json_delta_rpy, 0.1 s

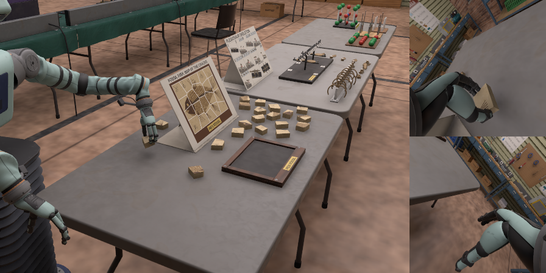R 452 -299 106, 0 0 -100, 100 -9 0, 81, tips 13 -10 103, 18 89 104, 3 90 105. L 501 332 68, -1 0 -100, -69 72 0, 40, tips 13 -11 104, 17 -65 105, 3 -63 105. Base. Camera 967 -1031 771, -16 88 -44, 98 19 2

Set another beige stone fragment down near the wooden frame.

{"left": {"position": {"x": 16.4, "y": -17.1, "z": -0.3}, "rotation": {"roll": 0.0, "pitch": -0.1, "yaw": 1.1}, "grip": 0.31}}
